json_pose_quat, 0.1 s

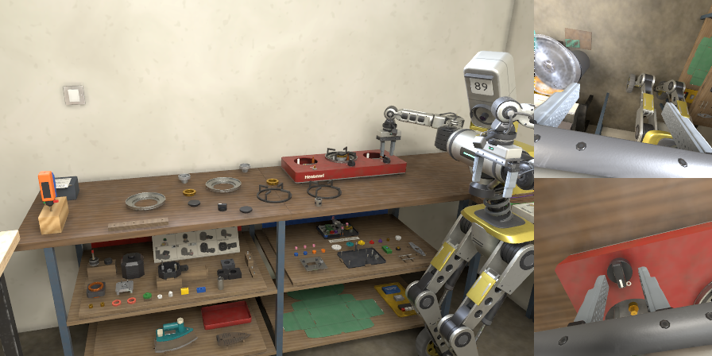R 82 -630 118, 0 0 -100, 100 0 0, 41. L 321 346 344, 0 0 -100, 0 -100 0, 110. Base. Camera 1204 1291 789, -23 -91 -35, -97 25 1
{"right": {"position": [0.082, -0.630, 0.118], "rotation": [0.000, -0.706, -0.709, 0.001], "gripper": 0.041}, "left": {"position": [0.321, 0.346, 0.344], "rotation": [0.000, -1.000, -0.001, 0.000], "gripper": 0.110}, "base": [0.000, 0.000, 0.000]}

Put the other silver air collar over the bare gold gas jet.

{"right": {"position": [0.108, -0.614, 0.129], "rotation": [0.000, -0.727, -0.687, 0.001], "gripper": 0.048}}
